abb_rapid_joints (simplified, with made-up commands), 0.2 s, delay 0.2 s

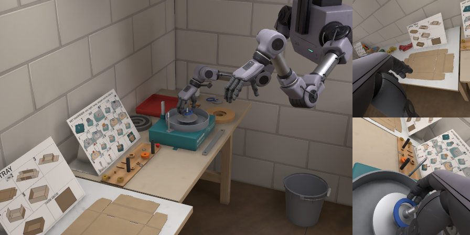R joints 16 8 89 20 -69 -21, 567 -292 148, 2 -2 -100, 94 33 1, 54, tips 15 11 125, 23 80 125, 5 80 125, -11 40 63, -27 38 57. L joints 54 27 96 28 -112 3, 593 425 527, 0 0 -100, -100 0 0, 96, tips 15 12 123, 26 -105 124, 5 -106 125, -16 -106 122, -40 -102 103. Torso joints 663. Base. Camera 1286 1890 1202, -26 -86 -43, -96 29 -1
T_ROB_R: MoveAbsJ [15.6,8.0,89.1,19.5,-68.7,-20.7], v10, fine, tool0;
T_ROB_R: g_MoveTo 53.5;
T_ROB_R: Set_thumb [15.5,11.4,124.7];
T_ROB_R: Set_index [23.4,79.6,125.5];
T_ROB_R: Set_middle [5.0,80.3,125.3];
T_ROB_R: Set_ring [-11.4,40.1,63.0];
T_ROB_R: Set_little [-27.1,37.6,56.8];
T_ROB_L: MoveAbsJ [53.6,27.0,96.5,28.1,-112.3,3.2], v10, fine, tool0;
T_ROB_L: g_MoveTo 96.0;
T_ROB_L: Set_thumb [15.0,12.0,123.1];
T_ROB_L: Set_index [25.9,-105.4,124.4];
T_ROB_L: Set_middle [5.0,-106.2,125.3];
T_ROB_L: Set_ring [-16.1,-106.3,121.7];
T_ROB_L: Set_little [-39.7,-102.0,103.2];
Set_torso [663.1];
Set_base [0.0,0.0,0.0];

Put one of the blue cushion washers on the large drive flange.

T_ROB_R: MoveAbsJ [15.1,7.8,87.7,19.2,-66.6,-21.4], v40, fine, tool0;
T_ROB_R: g_MoveTo 38.8;
T_ROB_R: Set_thumb [14.5,14.4,124.7];
T_ROB_R: Set_index [23.5,77.2,125.4];
T_ROB_R: Set_middle [5.0,79.9,125.3];
T_ROB_R: Set_ring [-11.3,40.2,63.5];
T_ROB_R: Set_little [-27.0,37.6,57.2];
Set_base [-0.2,-0.1,0.0];
